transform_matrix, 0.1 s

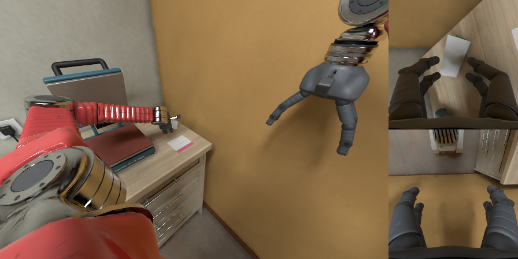R 464 85 1227, 0 0 -100, 0 100 0, 126, tips 18 -74 147, 18 74 147, -18 74 147, -18 -74 147. L 436 696 962, 48 57 -67, -26 -63 -73, 53, tips 19 34 146, 18 -34 147, -18 -35 147, -18 35 147. Camera 84 65 1420, 55 60 -58, 74 -67 0
right matrix: -1.000 0.001 -0.002 0.464 0.001 1.000 0.000 0.085 0.002 0.000 -1.000 1.227; gripper: 0.126; thumb: 0.018 -0.074 0.147; index: 0.018 0.074 0.147; middle: -0.018 0.074 0.147; ring: -0.018 -0.074 0.147
left matrix: 0.839 -0.259 0.478 0.436 -0.521 -0.632 0.573 0.696 0.153 -0.730 -0.666 0.962; gripper: 0.053; thumb: 0.019 0.034 0.146; index: 0.018 -0.034 0.147; middle: -0.018 -0.035 0.147; ring: -0.018 0.035 0.147

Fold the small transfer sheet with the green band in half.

right matrix: -1.000 0.001 -0.001 0.464 0.001 1.000 0.000 0.085 0.001 0.000 -1.000 1.227
left matrix: 0.882 -0.130 0.453 0.434 -0.396 -0.724 0.565 0.694 0.254 -0.678 -0.690 0.964; index: 0.018 -0.035 0.146; middle: -0.018 -0.034 0.147
